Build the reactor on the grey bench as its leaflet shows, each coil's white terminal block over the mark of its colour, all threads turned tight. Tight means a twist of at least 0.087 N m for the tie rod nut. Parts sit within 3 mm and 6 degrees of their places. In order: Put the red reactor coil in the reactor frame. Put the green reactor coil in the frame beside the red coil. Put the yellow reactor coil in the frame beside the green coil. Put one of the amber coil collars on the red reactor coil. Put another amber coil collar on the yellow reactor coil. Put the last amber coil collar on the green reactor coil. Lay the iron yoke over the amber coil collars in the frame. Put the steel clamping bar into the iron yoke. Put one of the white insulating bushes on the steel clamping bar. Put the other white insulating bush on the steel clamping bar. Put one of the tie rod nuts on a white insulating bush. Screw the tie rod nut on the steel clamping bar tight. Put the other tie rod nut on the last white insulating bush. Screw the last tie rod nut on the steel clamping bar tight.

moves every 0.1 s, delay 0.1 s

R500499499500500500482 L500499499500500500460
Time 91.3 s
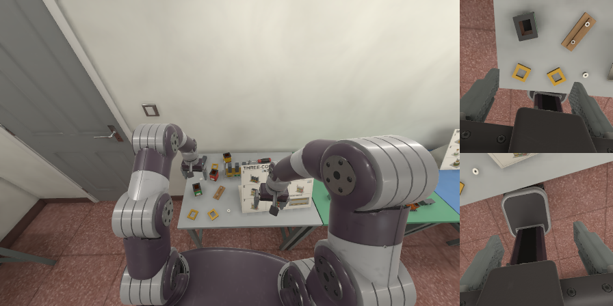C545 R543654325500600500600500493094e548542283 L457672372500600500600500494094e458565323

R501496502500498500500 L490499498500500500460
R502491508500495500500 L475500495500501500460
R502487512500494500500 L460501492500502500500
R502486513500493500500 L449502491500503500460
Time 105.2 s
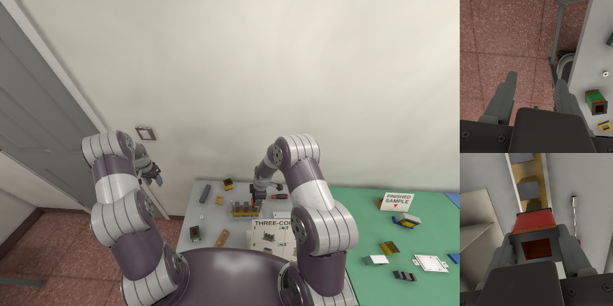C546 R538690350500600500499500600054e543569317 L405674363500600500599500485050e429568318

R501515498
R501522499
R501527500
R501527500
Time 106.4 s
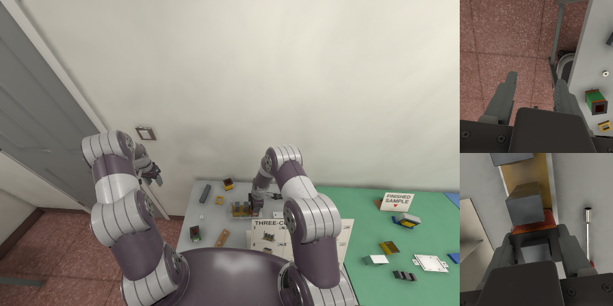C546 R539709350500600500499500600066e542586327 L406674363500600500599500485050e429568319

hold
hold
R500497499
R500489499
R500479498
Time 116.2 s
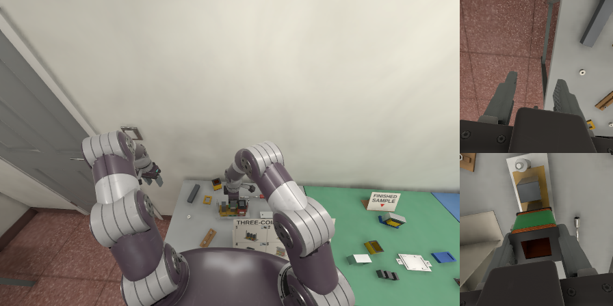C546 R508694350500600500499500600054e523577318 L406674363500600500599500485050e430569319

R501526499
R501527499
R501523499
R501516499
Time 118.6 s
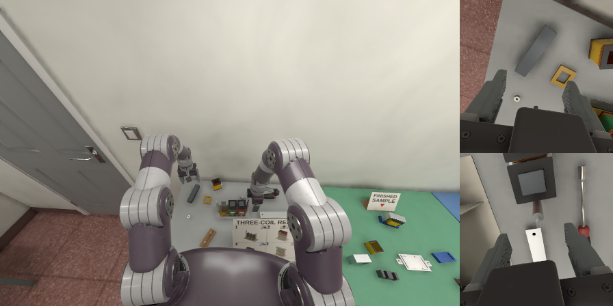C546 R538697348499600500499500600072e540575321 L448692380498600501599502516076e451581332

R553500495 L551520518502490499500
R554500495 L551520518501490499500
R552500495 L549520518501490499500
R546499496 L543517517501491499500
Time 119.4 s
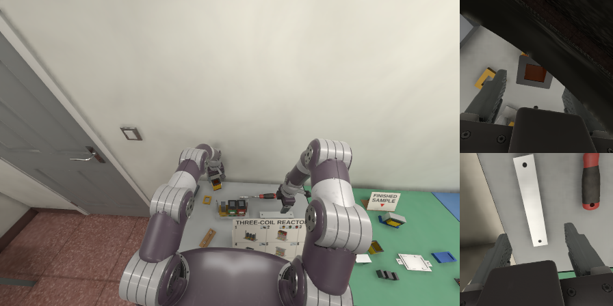C546 R571697346499600500499500600072e565575319 L480706392498600502593501538076e471602339

hold
hold
hold
R499499499 L499499499
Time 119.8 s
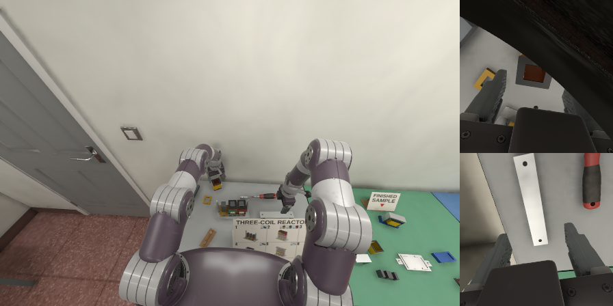C546 R572697346500600500499500600072e566575320 L481706393499600503593500537076e472602340

hold
hold
L499499499
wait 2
L499513499
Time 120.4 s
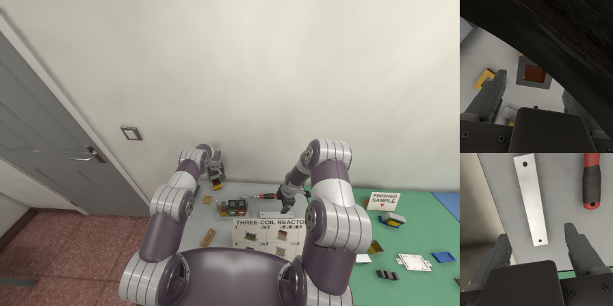C546 R572697346500600500499500600072e565575320 L480706393499600503593500537076e472602340

L498526499
L498531498
L499526499
L500516498
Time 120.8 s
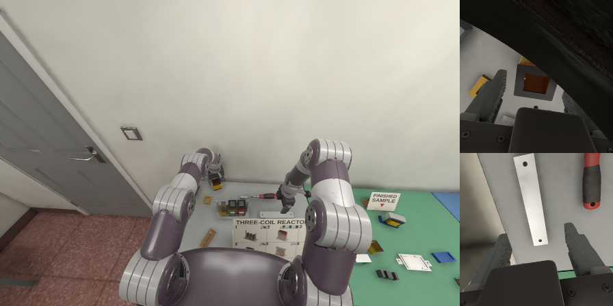C546 R572697346500600500499500600072e565575320 L480714393499600502593500537076e471610341

L500507499
hold
hold
hold
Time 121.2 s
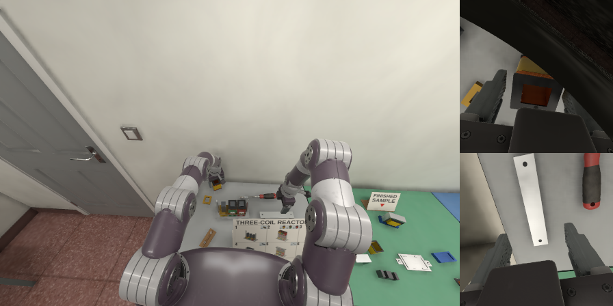C546 R572697346500600500499500600072e565575320 L480719393499600502593500537076e472614341

L499499499500499500460
L499499499500499500460
L500499499500500500460
L500500498500500500490
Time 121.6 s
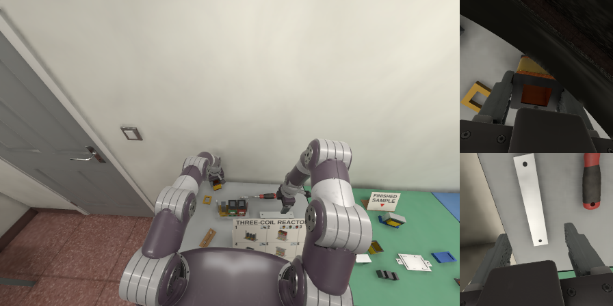C546 R572697346500600500499500600072e565575320 L480718393499600502592500538056e472614341

L500500499500500500490
L500500499500500500490
L500500499500500500490
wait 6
L499501498
hold
hold
L501492495500503500500
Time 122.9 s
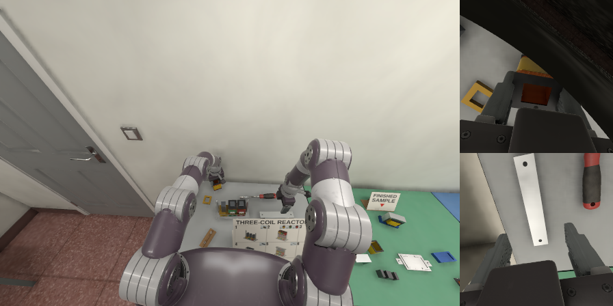C546 R572697346500600500499500600072e565575320 L480718393498600502592501538054e472614341

L502482491500505499500
L505472486500510499500
L507467479499516500500
L509465475500519500500
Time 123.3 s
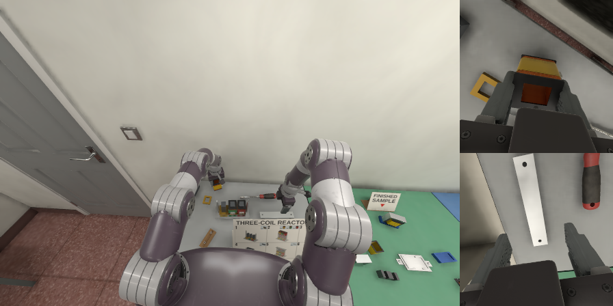C546 R572697346500600500499500600072e565575319 L482710387499600502597500525054e473602338

L509466475499519500500
L508470476499519500500
L508472478499520500500
L507475479499520500500
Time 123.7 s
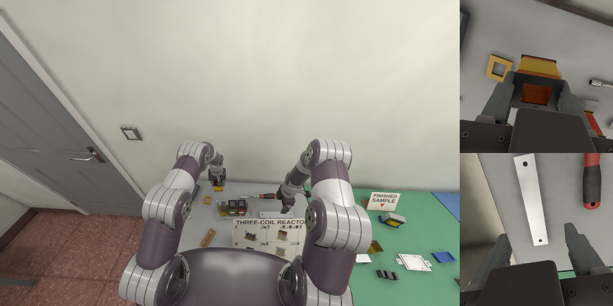C546 R572697346500600500499500600072e565575320 L485699379500600502600500501054e474590334

L507477481499520499500
L507480484500519499500
L506483486500519500500
L506486487500519500500
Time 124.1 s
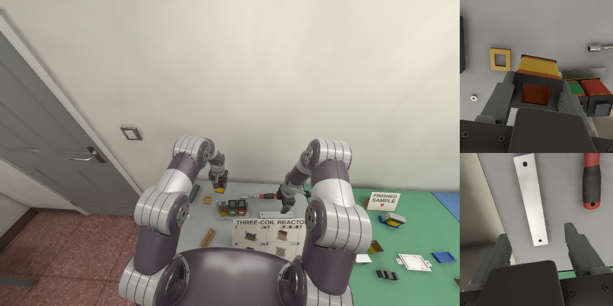C546 R572697346500600500499500600072e565575320 L488691371501600501595499470054e476579328

L506488488500519499500
L505489488500519499500
L504489487500519500500
R499499499 L505488487500519500500
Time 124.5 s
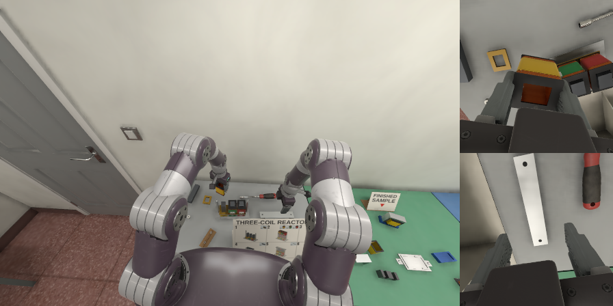C546 R572697346500600500499500600072e565575320 L491687366502600501583499445054e477574324

L505487487500519499500
L505486486500520499500
L504487485500520500500
L504487486500519500500
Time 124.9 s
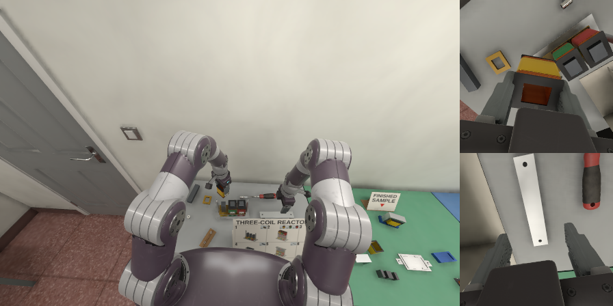C546 R572697346500600500499500600072e565575320 L493683361503600500567498426054e477570321

L503487486500518500500
L502489486500519500500
L501491487501519500500
L500493488501519500500
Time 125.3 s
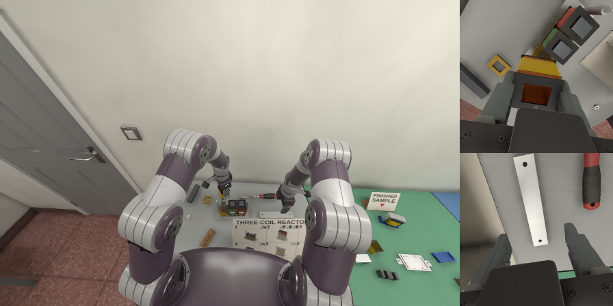C546 R572697346500600500499500600072e565575320 L494678355503600500541499409054e477565316

L498494489500519500500
L497495490500519500500
L497497490501518500500
L497498491501516500500
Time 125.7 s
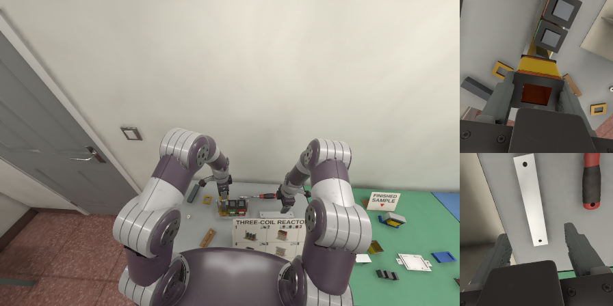C546 R572697346500600500499500600072e565575320 L493677352503600500518499402054e477563314

L497498493500513500500
L498497496500507500500
hold
hold
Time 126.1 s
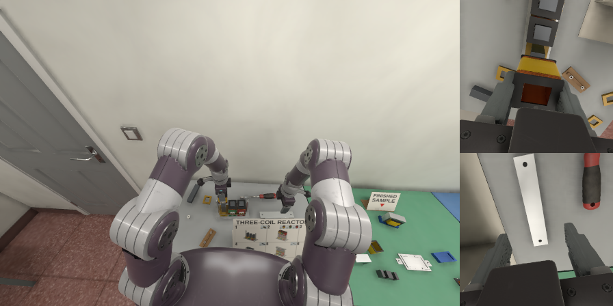C546 R572697346500600500499500600072e565575320 L493677350503600500502500400054e477562313

L500498499500500500500
hold
L499505499
L499517498
L499527498
L500531498
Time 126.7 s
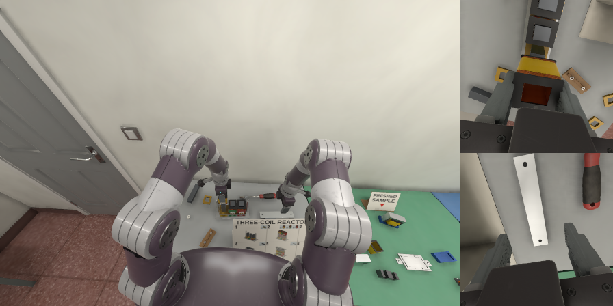C545 R572697346500600500499500600072e565575320 L493681350503600500502500400054e477564315

L500526498
L499517498
L499514498
L499517499
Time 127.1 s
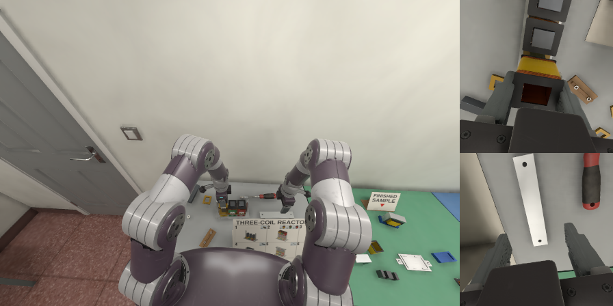C546 R572697346500600500499500600072e565575320 L493692349503600500502500400054e480572319

L499523499
L499527499
L500526499
L500520499
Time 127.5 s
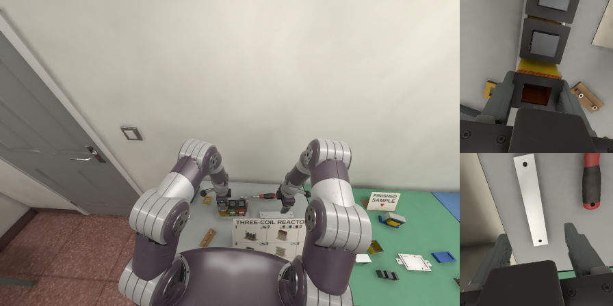C546 R572697346500600500499500600072e565575320 L493702350503600500502500400054e481580324

L500512499
L499507498
L499503498
L499500499
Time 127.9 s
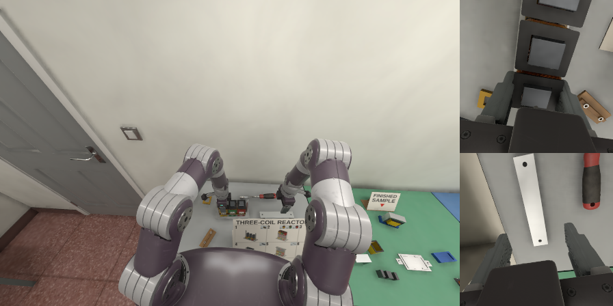C546 R572697346500600500499500600072e565575320 L493709349503600500502500400054e482587326

hold
hold
L500500499500501500514
hold
L499500499500500500500
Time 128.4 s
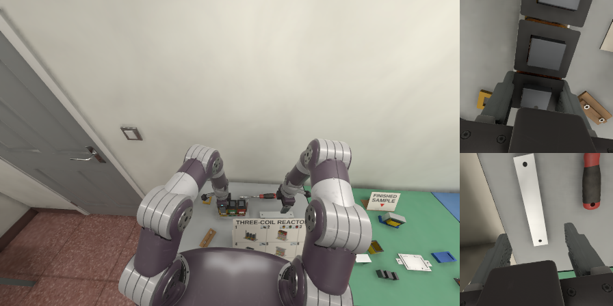C546 R572697346500600500499500600072e565575320 L493710350503600500502500400066e482587326

hold
L499493499
L499481498500500501500
L501471505500501501500
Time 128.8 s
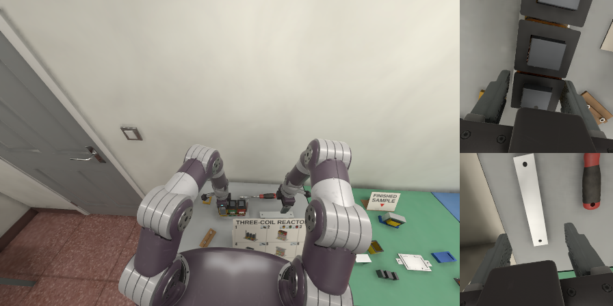C546 R572697346500600500499500600072e565575320 L493709349503600500502500400068e482586326

L504465516500503501500
L502471531500505501504
L496485544500507501500
L482502542499509501500
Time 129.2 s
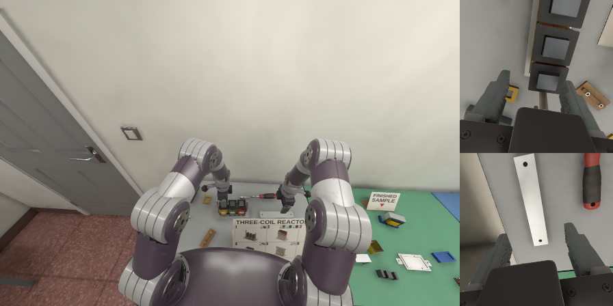C545 R572697346500600500499500600072e565575320 L493696359501600500497500400072e480580326

L464514528500509501500
L452524514501507501500
L450531503501504501500
L456532499
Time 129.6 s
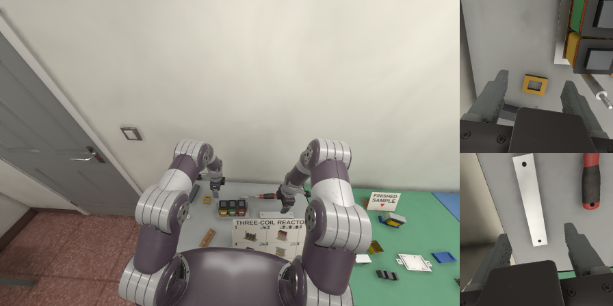C546 R572697346500600500499500600072e565575319 L482701369500600499486499401072e473586331

L465529498
L477521497501500500500
L489511497
hold
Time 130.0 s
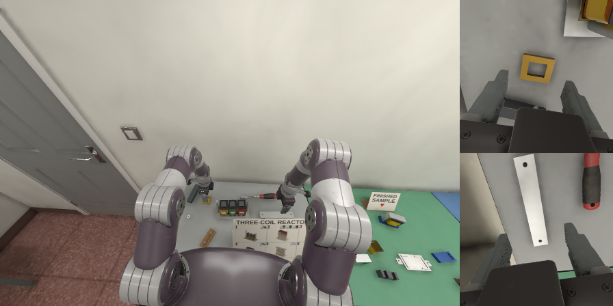C546 R572697346500600500499500600072e565575320 L467713369500600499485499401072e464595335

hold
hold
hold
hold
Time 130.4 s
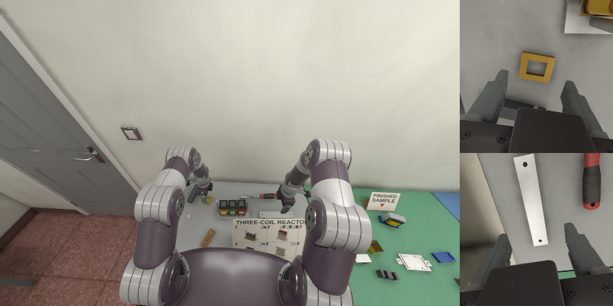C546 R572697346500600500499500600072e565575320 L466714369500600500485500401072e464595336

L499499500
hold
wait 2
L500513499
L500527498
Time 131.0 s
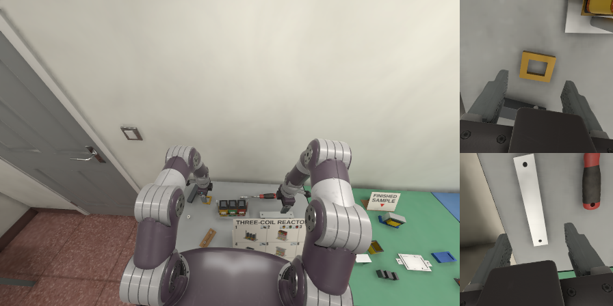C546 R572697346500600500499500600072e565575320 L466714369500600500485500401072e464595336

L500532498
L500527499
L500517499
hold
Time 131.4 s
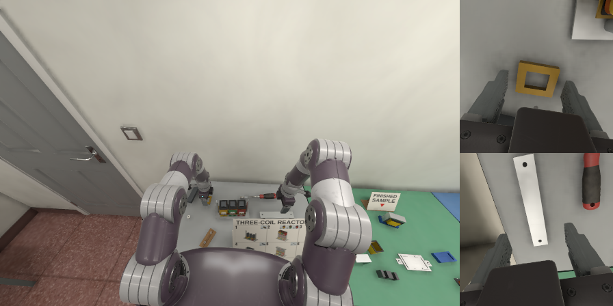C546 R572697346500600500499500600072e565575320 L466726369500600499485499401072e464606338

L500500499
hold
L499500499500500500460
L499499499500500500460
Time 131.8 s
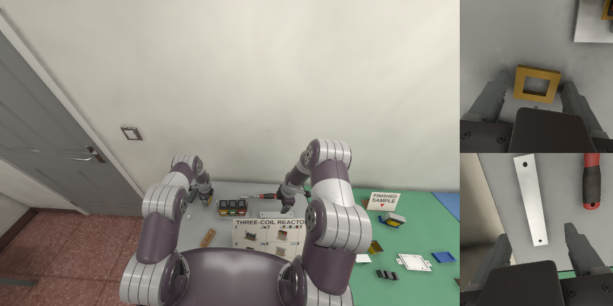C546 R572697346500600500499500600072e565575320 L466728369500600500485500401072e464607338

L500499499500500500460
L500499499
L500499499500500500460
L500499499500500500490
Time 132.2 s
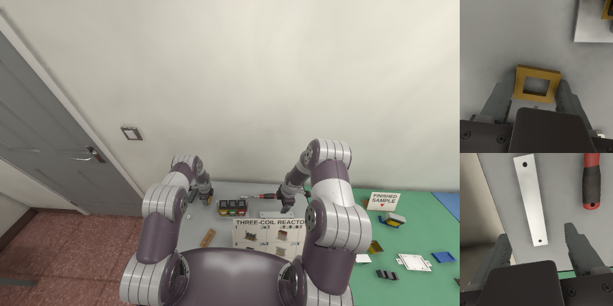C546 R572697346500600500499500600072e565575320 L466728369500600500485500401054e464607338

L500499499500500500490
L500499499500500500490
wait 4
L502489499
L507476500
L518463501
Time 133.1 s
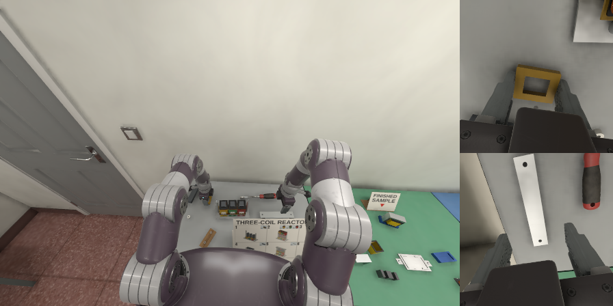C546 R572697346500600500499500600072e565575320 L467725368500600500485500401054e465603337

L527456500500500500500
L534453499
L537454497
L541459491
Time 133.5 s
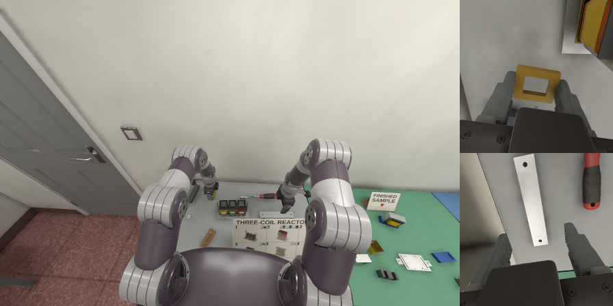C546 R572697346500600500499500600072e565575320 L479707369500600501485501401054e473588332

L543466485
L546472478
L547477474499498499500
L548481471499494499500
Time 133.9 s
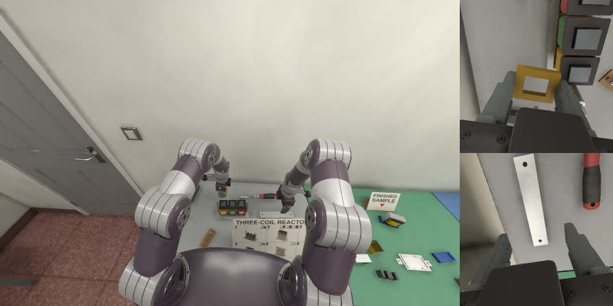C546 R572697346500600500499500600072e565575320 L497694362499600501485501401054e483578324

L548482470499490499500
L541485473499489500500
L532488480499491500500
L519493488500494499500
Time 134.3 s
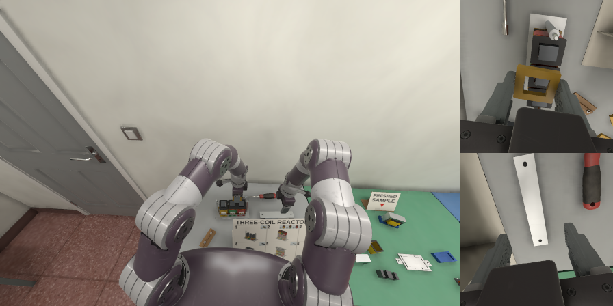C545 R571697346500600500499500600072e565575320 L515687352499600500499500400054e493574316

hold
hold
hold
L499499499
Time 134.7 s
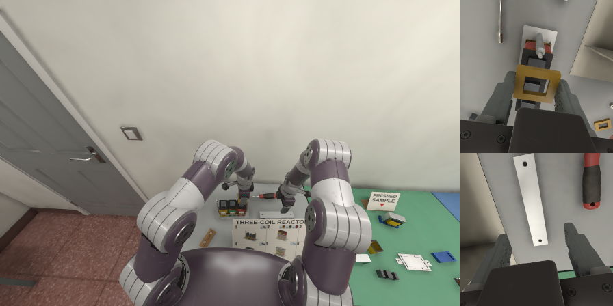C546 R571697346500600500499500600072e565575320 L518686350500600500502500400054e493574315

L500501499
L499512499
L499524499
L499531500
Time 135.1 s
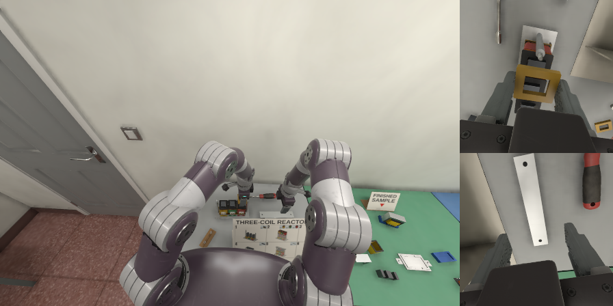C545 R572697346500600500499500600072e565575320 L518690350500600500502500400054e494575316

L499531499
L499523499
L499513499
L499507499
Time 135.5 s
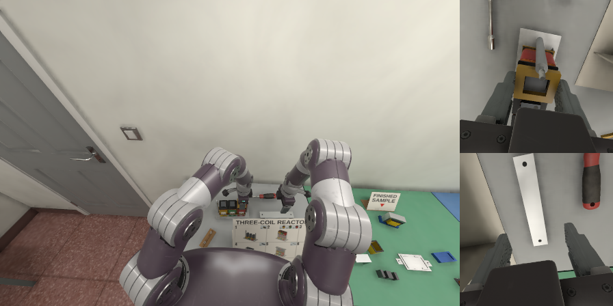C546 R571697346500600500499500600072e565575320 L518701350500600500502500400054e496584319

L499505498
L499503499
hold
hold
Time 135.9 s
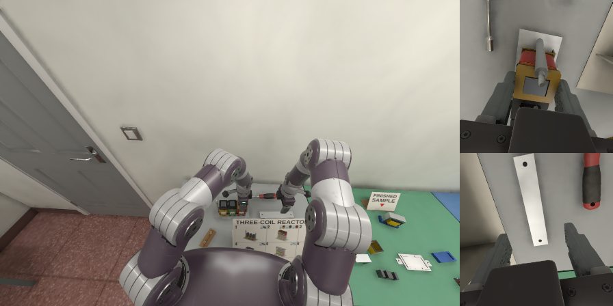C546 R572697346500600500499500600072e565575320 L518703350500600500502500400054e497586320

hold
L499499499500500500514
hold
hold
hold
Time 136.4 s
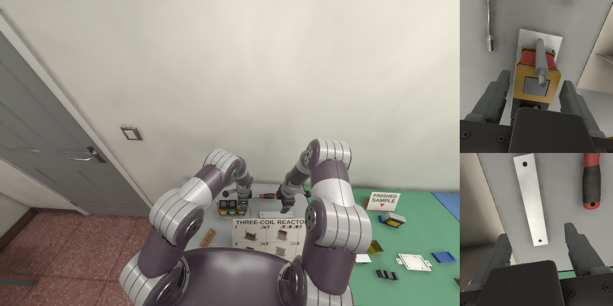C546 R572697346500600500499500600072e565575320 L518703350500600500502500400068e497586320

R492497498500501500500 L498494499
R480493496500503500500 L496483499
R466489494500505500500 L484477500500497500483
R455485492500506500500 L463478502500493500500
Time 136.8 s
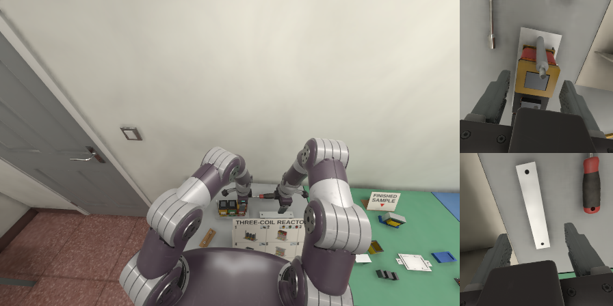C546 R566695345500600500502500600072e562574319 L517699350500600500503500400068e496584319

R448484491500507500500 L448482503500490500500
R445484491500508500500 L442484503500489500500
R446485492500508501500 L442485503499488501500
R446486493500508501500 L442486503499487501500
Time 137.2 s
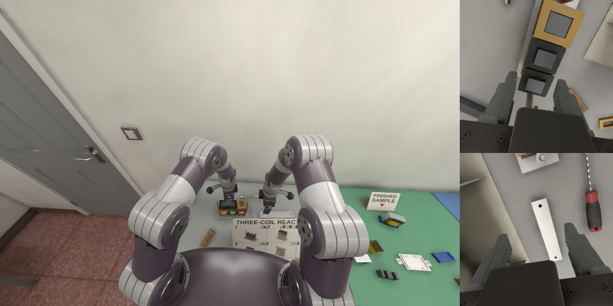C546 R546689342501600501513499599072e549568316 L497692352501600500516500401051e485575320

R446487494500509501500 L443486503500487501500
R445488494499510501500 L442485504500486501500
R445490494499510501500 L442485504500487501500
R445494494500510501500 L442486504500489501500
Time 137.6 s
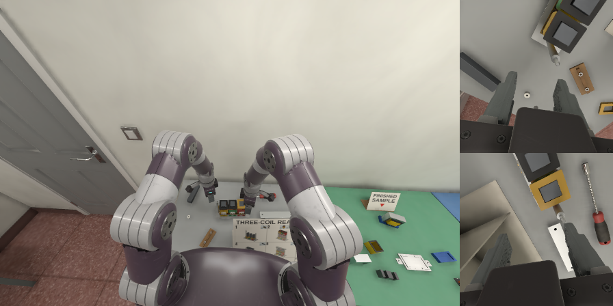C545 R524684340501600500526499597072e535565311 L474686353501600500535499406051e469568320

R445498494500510502500 L442486504500491501500
R446502492500510502500 L443486504500493501500
R445506490500511501500 L443485504500494502500
R446510488500511501500 L443485504500493502500
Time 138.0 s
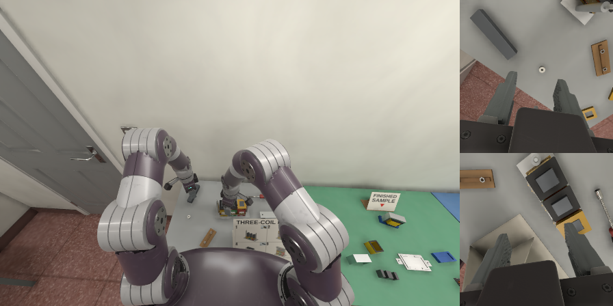C546 R502684338501600501540499592072e522567308 L450680355501600500546499411051e455564318

R448513487499511501500 L443485504500492501500
R449516486500510501500 L442486503500490501500
R450519486500509502500 L447487503500489501500
R452522486500508502500 L456489502500490501500
